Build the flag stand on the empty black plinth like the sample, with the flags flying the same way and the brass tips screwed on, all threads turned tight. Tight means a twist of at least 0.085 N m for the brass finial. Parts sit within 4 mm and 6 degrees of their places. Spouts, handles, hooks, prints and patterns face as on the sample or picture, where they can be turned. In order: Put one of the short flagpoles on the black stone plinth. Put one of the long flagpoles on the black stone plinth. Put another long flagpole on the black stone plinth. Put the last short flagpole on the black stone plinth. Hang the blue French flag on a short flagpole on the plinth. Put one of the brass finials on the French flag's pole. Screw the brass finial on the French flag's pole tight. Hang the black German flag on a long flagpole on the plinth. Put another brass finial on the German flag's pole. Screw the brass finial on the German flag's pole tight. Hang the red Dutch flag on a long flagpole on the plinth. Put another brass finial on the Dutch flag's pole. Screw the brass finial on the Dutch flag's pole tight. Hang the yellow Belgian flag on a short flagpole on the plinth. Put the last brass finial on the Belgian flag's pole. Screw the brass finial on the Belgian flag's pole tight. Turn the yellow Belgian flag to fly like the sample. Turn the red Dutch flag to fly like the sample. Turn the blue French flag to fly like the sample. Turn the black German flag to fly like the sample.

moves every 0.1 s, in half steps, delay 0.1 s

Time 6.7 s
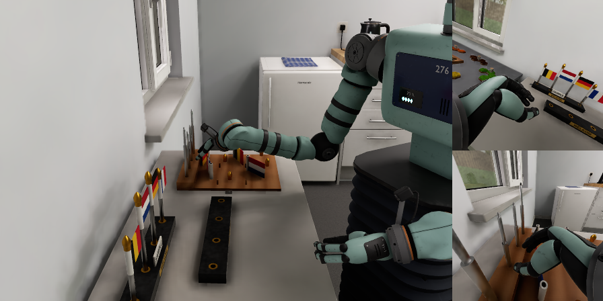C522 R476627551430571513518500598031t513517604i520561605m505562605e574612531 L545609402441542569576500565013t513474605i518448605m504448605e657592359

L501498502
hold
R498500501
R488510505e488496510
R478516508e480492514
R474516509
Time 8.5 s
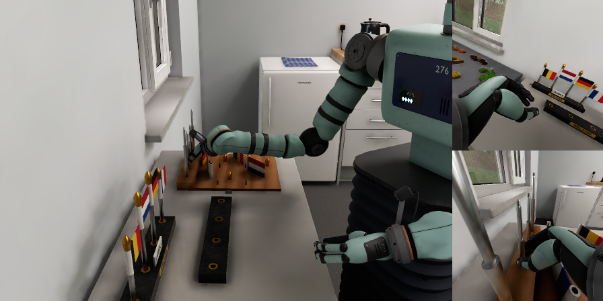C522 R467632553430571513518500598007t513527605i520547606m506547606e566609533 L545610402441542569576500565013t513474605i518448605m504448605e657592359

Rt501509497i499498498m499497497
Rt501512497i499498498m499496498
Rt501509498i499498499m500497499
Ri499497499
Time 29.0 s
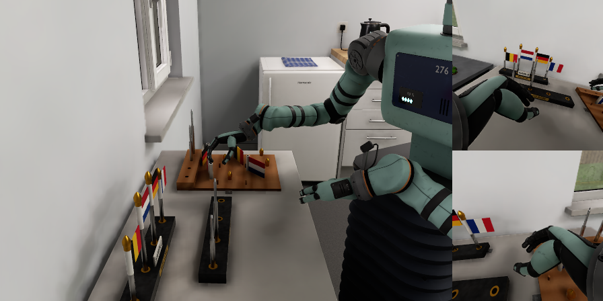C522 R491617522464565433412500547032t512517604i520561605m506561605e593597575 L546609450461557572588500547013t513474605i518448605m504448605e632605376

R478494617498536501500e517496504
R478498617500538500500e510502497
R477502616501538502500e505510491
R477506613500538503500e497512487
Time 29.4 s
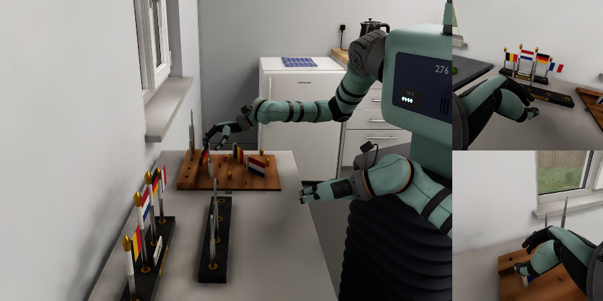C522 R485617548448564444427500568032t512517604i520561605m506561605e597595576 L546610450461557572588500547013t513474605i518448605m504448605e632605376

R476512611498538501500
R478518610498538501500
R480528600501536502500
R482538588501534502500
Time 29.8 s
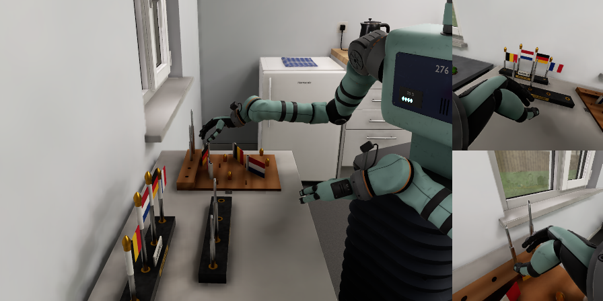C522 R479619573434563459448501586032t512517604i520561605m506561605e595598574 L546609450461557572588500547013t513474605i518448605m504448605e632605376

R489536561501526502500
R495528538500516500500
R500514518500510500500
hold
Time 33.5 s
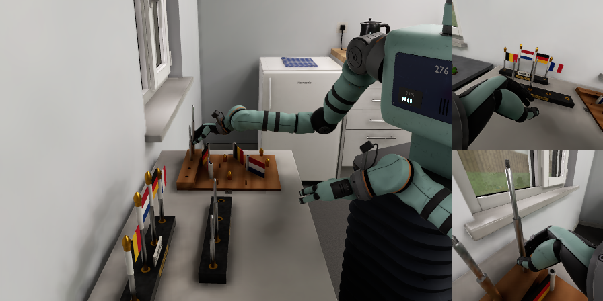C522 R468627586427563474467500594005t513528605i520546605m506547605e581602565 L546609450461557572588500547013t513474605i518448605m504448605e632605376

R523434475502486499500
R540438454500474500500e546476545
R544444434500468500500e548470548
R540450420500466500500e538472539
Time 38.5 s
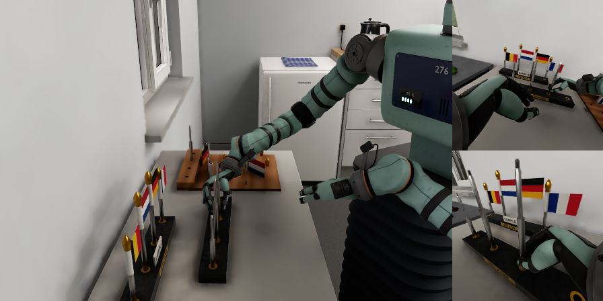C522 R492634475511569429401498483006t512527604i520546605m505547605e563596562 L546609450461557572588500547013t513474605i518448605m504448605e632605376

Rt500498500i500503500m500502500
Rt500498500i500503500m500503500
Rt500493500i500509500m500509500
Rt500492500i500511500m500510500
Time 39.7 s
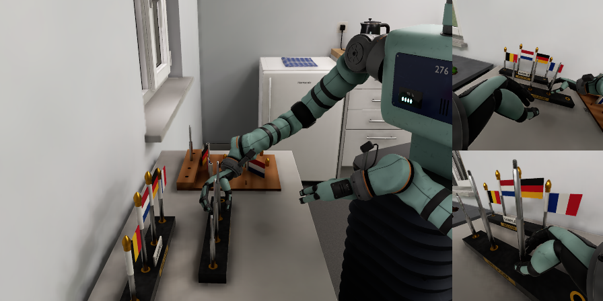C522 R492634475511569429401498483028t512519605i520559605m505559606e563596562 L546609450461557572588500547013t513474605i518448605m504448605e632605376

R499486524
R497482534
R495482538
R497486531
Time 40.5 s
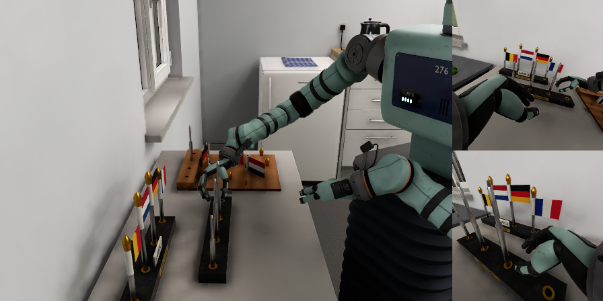C522 R491630485511569429401498483028t512519605i520559605m505559606e562589570 L546609450461557572588500547013t513474605i518448605m504448605e632605376

hold
Le489490491
Le466470466
Le446450448
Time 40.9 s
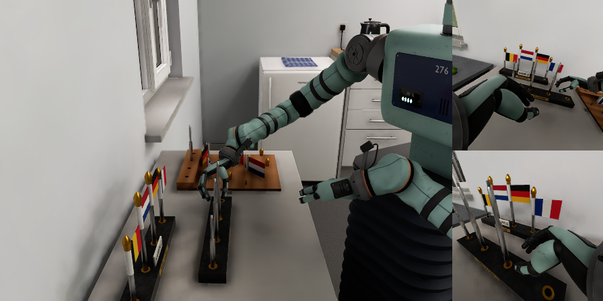C522 R491630485511569429401498483028t512519605i520559605m505559606e562589570 L546609450461557572588500548013t513474605i518448605m504448605e632604375

R502496499 L502498499500500500500e438438448
Le436432455
Le434430462
Le439434470
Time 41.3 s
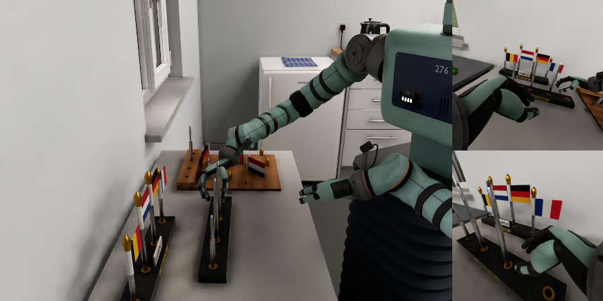C522 R491629485511569429401498483028t512519605i520559605m505559606e562589570 L546610450461557572588500548013t513474605i518448605m504448605e619592365

hold
Le486484496
hold
hold
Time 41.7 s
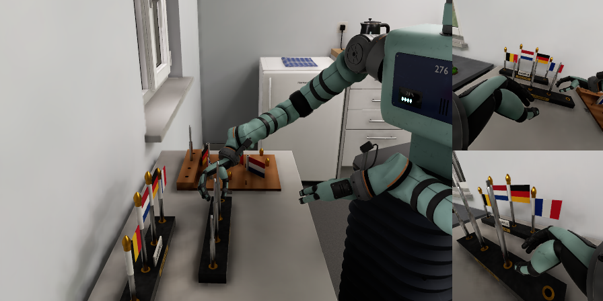C522 R491630485511569429401498483028t512519605i520559605m505559606e562589570 L546610450461557572588500548013t513474605i518448605m504448605e611583361

hold
R500490516499506498500t500498500i500502500m500503500 L503492516e502518514
R498482538499514498500 L504488533e503538534
R500476565499522498500 L505486553e502556556
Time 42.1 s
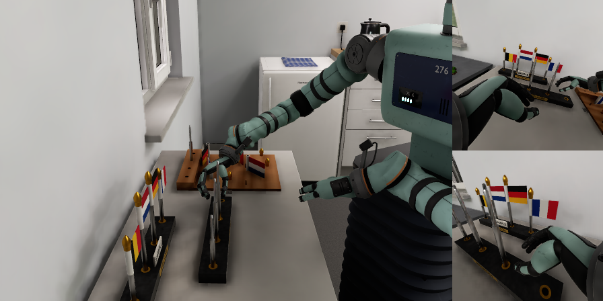C522 R490628488509569428401499486030t512518605i520560605m505561606e563589571 L546609452461557572588500548013t513474605i518448605m504448605e611585362

R501472591497528497500 L505488569e505568577
R502472605496532498500 L506496573e505564584
R502476611497536500500 L507502570
R503480612498538501500 L505506556
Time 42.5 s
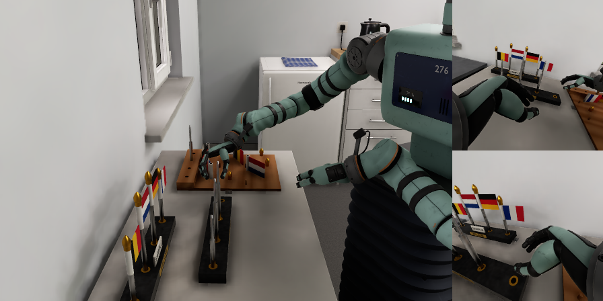C522 R489623508494567426400500509032t512517605i520561605m505562606e574586580 L547608467461557572588500548013t513474605i518448605m504448605e612598377

R503482612498538501500 L504508536
R501486614497536500500 L503504516
R500490615497536503500
R496496613497538503500
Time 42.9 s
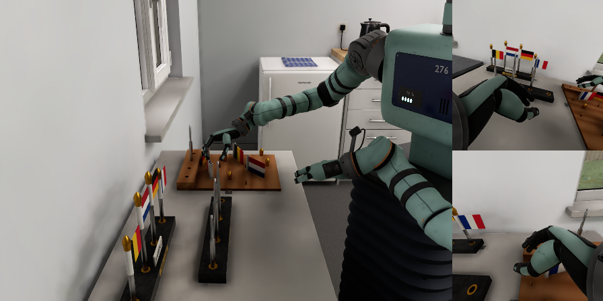C522 R489620534473566430407500536032t512517605i520561605m505562606e588584585 L547609474461557572588500548013t513474605i518448605m504448605e611602386

R491500614498538501500
R483502613498538501500
R475506607498540501500
R463512596498538501500
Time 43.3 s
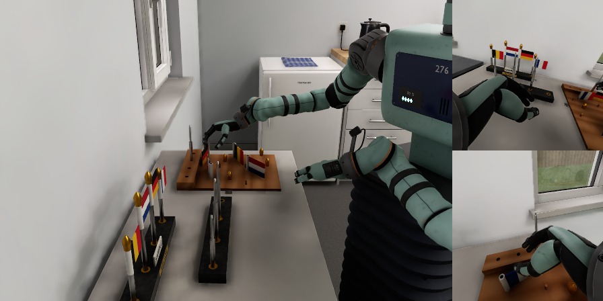C522 R485620559454564439420500560032t512517605i520561605m505562606e596586585 L547609474461557572588500548013t513474605i518448605m504448605e611602386

R453516578500532503500
R458514553500524503500
R469510529500516500500
R483502511500508500500
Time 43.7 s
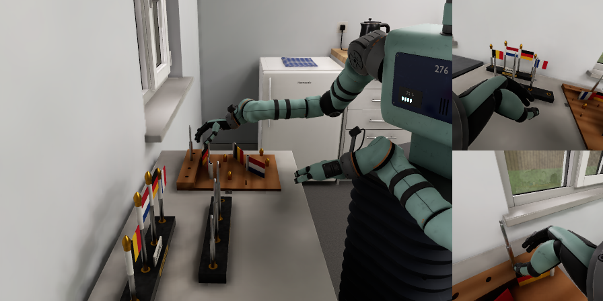C522 R475623575441563449435500576032t512517605i520561605m505562606e591592580 L547609474461557572588500548013t513474605i518448605m504448605e611602386

hold
hold
hold
R494506492
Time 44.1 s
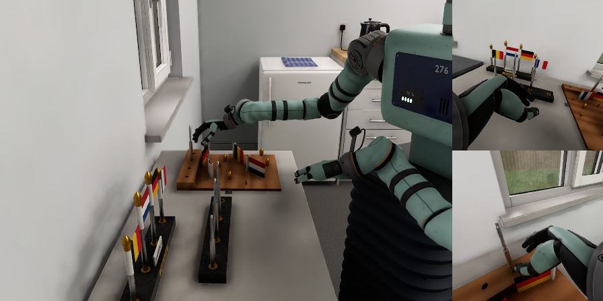C522 R474624576440563450436500577032t512517605i520561605m505562606e589593578 L547609474461557572588500548013t513474605i518448605m504448605e611602386

R484514484
R480514480501502502500
R479514478t500504500i500497500m500496500
R480508480t500506500i500495500m500494500
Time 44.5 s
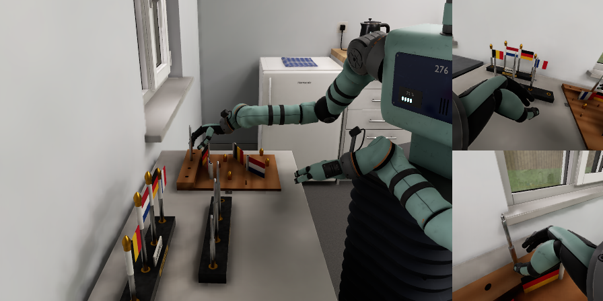C522 R470627573440563451437500578032t512517605i520561605m505562606e586595575 L547609474461557572588500548013t513474605i518448605m504448605e611602386

R484504484t500506500i500495500m500494500
R491500489t500505500i500495500m500494500
Rt500505500i500495500m500494500
Rt500504500i500494500m500494500
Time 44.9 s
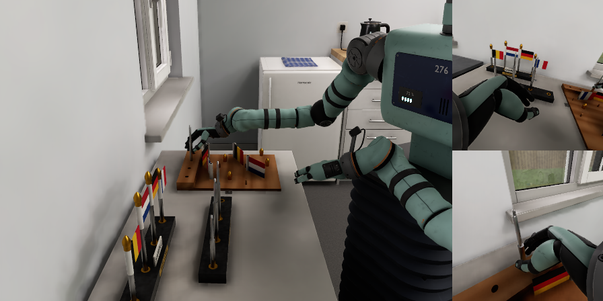C522 R467629570440563451437500578018t512524605i520555606m505554606e582598571 L547609474461557572588500548013t513474605i518448605m504448605e611602386

Rt500505500i500494500m500494500
Rt500505500i500494500m500494500
Rt500505500i500494500m500494500
Rt500500499i500494500m500499499
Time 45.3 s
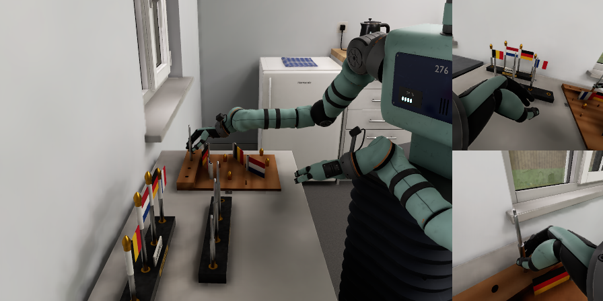C522 R467629570439563451437500578008t513528605i520548606m506548607e582598571 L547609474461557572588500548013t513474605i518448605m504448605e611602386

Rt500504499i500497499m500497498
Rt501509497m500495497
Rt501514496i499497498m499494497
Rt502515495i499496498m499493497
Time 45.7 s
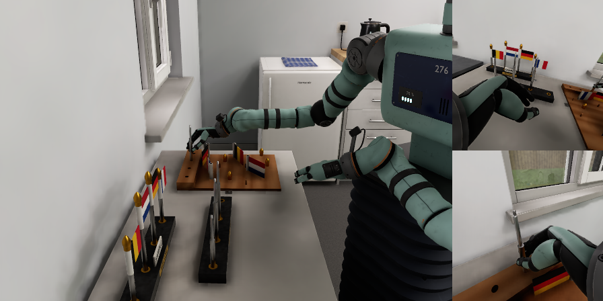C522 R467629570440563451437500578006t513528605i520546606m506547606e582598571 L547609474461557572588500548013t513474605i518448605m504448605e611602386

Rt501513496
R503492497
R504478499
R503464500
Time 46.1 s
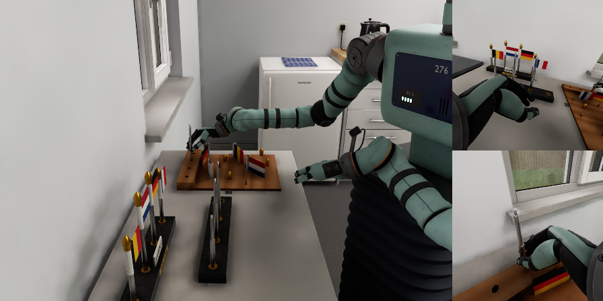C522 R467628570440563451437500578005t513529605i520546605m505547606e582598571 L547609474461557572588500548013t513474605i518448605m504448605e611602386

R503448497
R505442491500498500500
R514450464500492500500
R525464437500486500500
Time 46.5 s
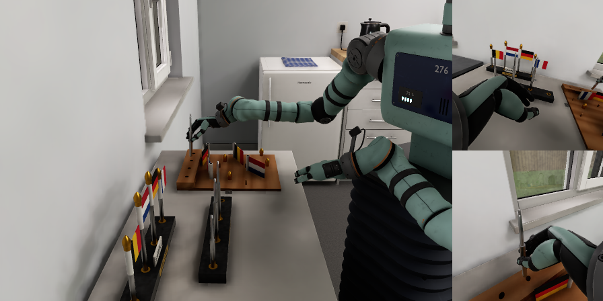C522 R467618568440563450436500577005t513529605i520546605m505547606e583596574 L547609474461557572588500548013t513474605i518448605m504448605e611602386

R533476418500482500500
R536482409500480500500
R537486407500478500500e516506497
R537492407500478500500e513506497
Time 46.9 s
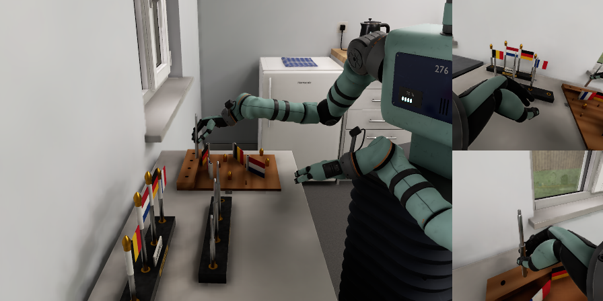C522 R475613550447563443426499568005t513529605i520546605m505547606e587597573 L547609474461557572588500548013t513474605i518448605m504448605e611602386

R537496407498480501500e511510491
R537500407498480501500e508514485
R538502405500478500500
R537506407500478500500
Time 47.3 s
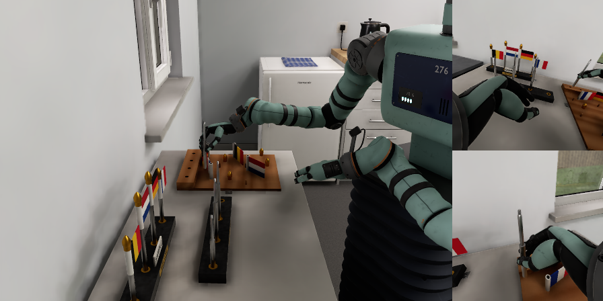C522 R483614529456563436417499556005t513529605i520546605m505547606e590600570 L547609474461557572588500548013t513474605i518448605m504448605e611602386

R535512408499480498500
R535518408499480498500
R533520418500480500500
R529522429500482500500
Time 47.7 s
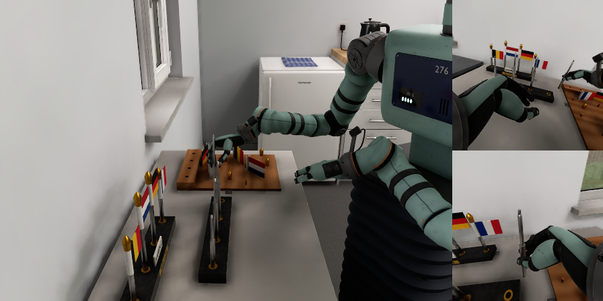C522 R490617509467563430410500543005t513529605i520546605m505547606e591604565 L547609474461557572588500548013t513474605i518448605m504448605e611602386

R521520451498488501500
R512518474500494500500
R507510489i498495498
hold
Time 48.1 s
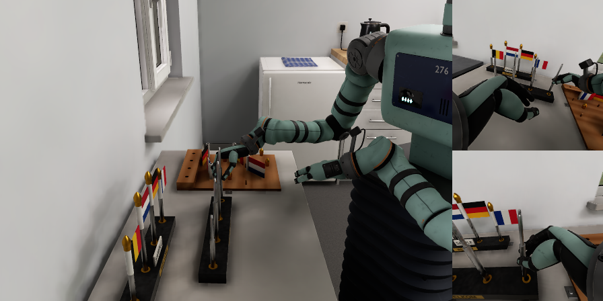C522 R494622500472563428407500536005t513529605i520546605m505547606e591607560 L547609474461557572588500548013t513474605i518448605m504448605e611602386

R502496499
hold
hold
R503498500504500502500
R503500497510500502500
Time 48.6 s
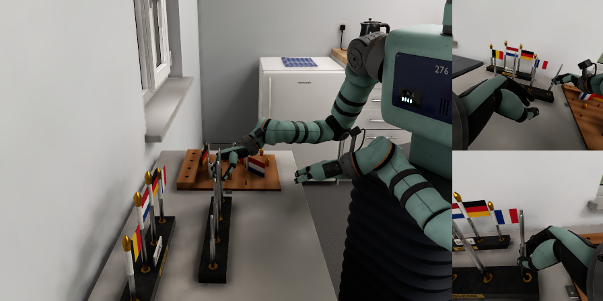C522 R494623499472563428407500536005t513529605i520546605m505547606e591607560 L547609474461557572588500548013t513474605i518448605m504448605e611602386

R503502497511500501500
R503502497510500502500
R503504497507500502500
R503506497
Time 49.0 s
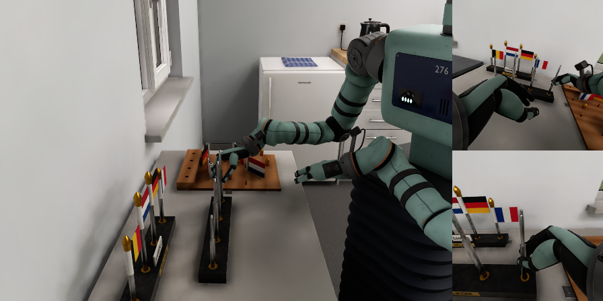C522 R494624499471568433407496536005t513529605i520546605m505547606e591608559 L547609474461557572588500548013t513474605i518448605m504448605e611602386

R502508499
R503508500
R503508500
R502508499
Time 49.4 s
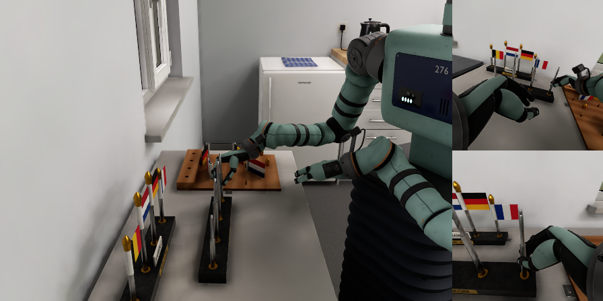C522 R494626499471569433407495535005t513529605i520546605m505547606e592608558 L547609474461557572588500548013t513474605i518448605m504448605e611602386

R502508499
R502506499
R503506500
R503504500
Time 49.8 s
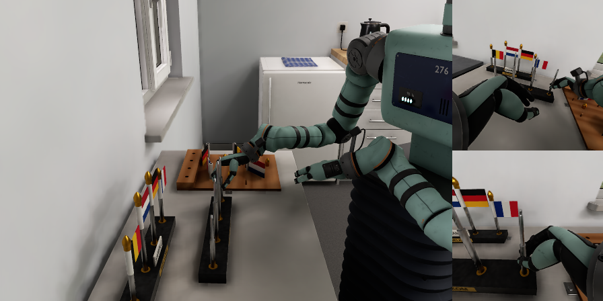C522 R494629499471569433407495535005t513529605i520546605m505547606e592608558 L547609474461557572588500548013t513474605i518448605m504448605e611602386

hold
R503498497
hold
hold
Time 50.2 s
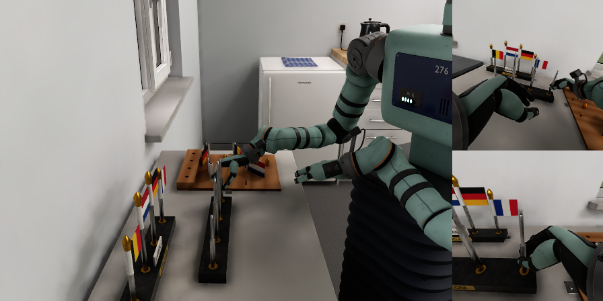C522 R494630499471569433407495535005t513529605i520546605m505547606e593609557 L547609474461557572588500548013t513474605i518448605m504448605e611602386

Rt500506498i500498499m500497499
Rt500501500i500499500m500499500
Rt500499500i500501500m500501500
Rt500499500i500502500m500502500
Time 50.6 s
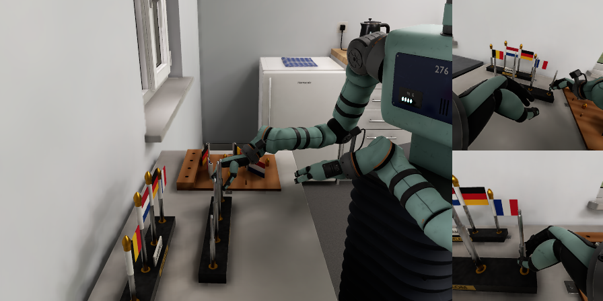C522 R494630499471569433407495535006t513528605i520547605m505548606e593609557 L547609474461557572588500548013t513474605i518448605m504448605e611602386

Rt500498500i500503500m500502500
Rt500498500i500503500m500503500
Rt500492499i500509500m500509499
Ri500510500m500510499
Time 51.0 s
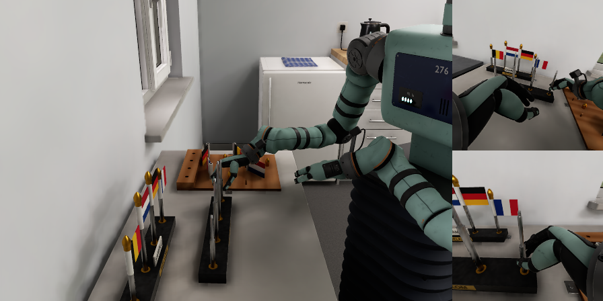C522 R494630499471569433407495535011t512526605i520549605m505550606e593609557 L547609474461557572588500548013t513474605i518448605m504448605e611602386

hold
Rt500498500
Rm500501500
hold
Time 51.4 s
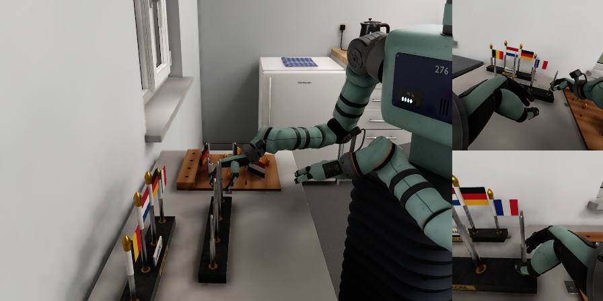C522 R494630499471569433407495535027t512519604i520559605m505560605e593609557 L547609474461557572588500548013t513474605i518448605m504448605e611602386

hold
hold
R504494507
R510488521
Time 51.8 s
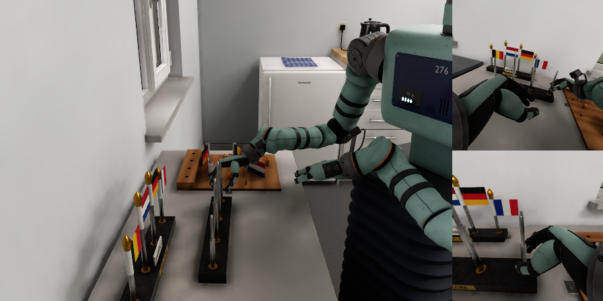C522 R494630499471569433407495535028t512519604i520559605m505560605e593609557 L547609474461557572588500548013t513474605i518448605m504448605e611602386

R514482535
R517476546500498500500e511470551
R508474556506492495500t500504500i500496500m500495500e489448574
R490472569514480488500t501504500i500498500m500498500
